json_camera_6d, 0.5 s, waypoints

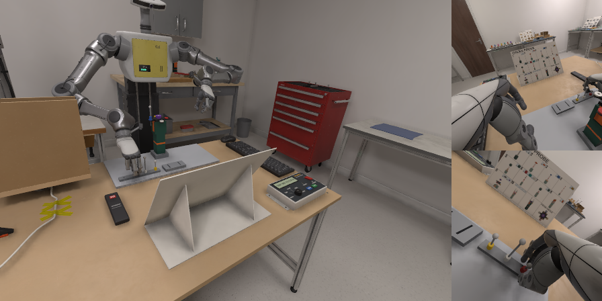R -396 88 958, -10 90 42, 60 39 -70, 21, tips 16 32 134, 26 70 135, 7 69 136, -11 43 71. L -140 -209 1173, -41 90 14, -60 -38 70, 20, tips 15 -25 122, 17 -76 124, 7 -47 80, -11 -43 71. Base. Camera 557, 10 -90 -42
{"right": {"position": [-0.396, 0.088, 0.958], "rotation": [0.792, -0.185, 0.582, 0.603, 0.386, -0.698], "gripper": 0.021, "thumb": [0.016, 0.032, 0.134], "index": [0.026, 0.070, 0.135], "middle": [0.007, 0.069, 0.136], "ring": [-0.011, 0.043, 0.071]}, "left": {"position": [-0.140, -0.209, 1.173], "rotation": [-0.687, -0.201, -0.698, -0.600, -0.384, 0.702], "gripper": 0.020, "thumb": [0.015, -0.025, 0.122], "index": [0.017, -0.076, 0.124], "middle": [0.007, -0.047, 0.080], "ring": [-0.011, -0.043, 0.071]}, "base": [0.000, 0.000, 0.000]}

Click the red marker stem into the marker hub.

{"right": {"position": [-0.396, 0.088, 0.957], "rotation": [0.792, -0.185, 0.582, 0.603, 0.385, -0.699], "gripper": 0.007, "thumb": [0.017, 0.039, 0.135], "index": [0.026, 0.061, 0.136], "middle": [0.007, 0.060, 0.136], "ring": [-0.011, 0.044, 0.071]}, "left": {"position": [-0.140, -0.209, 1.173], "rotation": [-0.687, -0.200, -0.698, -0.600, -0.384, 0.702], "gripper": 0.021, "thumb": [0.016, -0.024, 0.122], "index": [0.017, -0.077, 0.123], "middle": [0.007, -0.047, 0.079], "ring": [-0.010, -0.044, 0.071]}, "base": [0.000, 0.000, 0.000]}
